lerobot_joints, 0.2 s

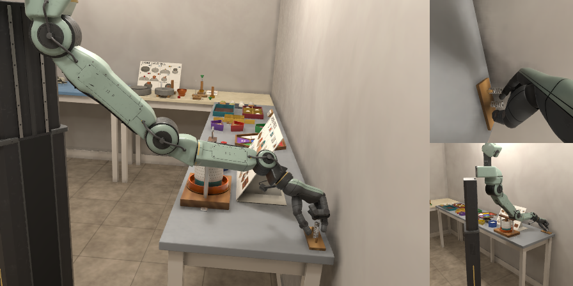R joints -40 41 41 -45 -39 5, 755 405 41, 52 -40 -76, 69 72 9, 18, tips 19 30 148, 20 82 150, 8 52 90, -13 48 79. Torso joints 731. Base. Camera 1039 -694 632, -50 82 -29, 84 54 5
{"j1.pos": -39.5, "j2.pos": 40.6, "j3.pos": 41.3, "j4.pos": -44.6, "j5.pos": -38.7, "j6.pos": 5.3, "grip.pos": 15, "thumb_x.pos": 19.0, "thumb_y.pos": 30.3, "thumb_z.pos": 148.5, "index_x.pos": 20.0, "index_y.pos": 81.8, "index_z.pos": 149.7, "middle_x.pos": 8.1, "middle_y.pos": 52.1, "middle_z.pos": 89.9, "ring_x.pos": -13.3, "ring_y.pos": 48.2, "ring_z.pos": 79.4, "t1.pos": 731.0, "forward.pos": 0.0, "left.pos": 0.0, "turn_left.pos": 0.0}

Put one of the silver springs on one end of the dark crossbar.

{"j1.pos": -39.5, "j2.pos": 40.6, "j3.pos": 41.4, "j4.pos": -44.5, "j5.pos": -38.8, "j6.pos": 5.2, "grip.pos": 10, "thumb_x.pos": 19.0, "thumb_y.pos": 35.3, "thumb_z.pos": 148.5, "index_x.pos": 20.0, "index_y.pos": 77.8, "index_z.pos": 149.7, "middle_x.pos": 8.0, "middle_y.pos": 52.0, "middle_z.pos": 90.0, "ring_x.pos": -13.3, "ring_y.pos": 48.3, "ring_z.pos": 79.9, "t1.pos": 731.0, "forward.pos": 0.0, "left.pos": 0.0, "turn_left.pos": 0.0}
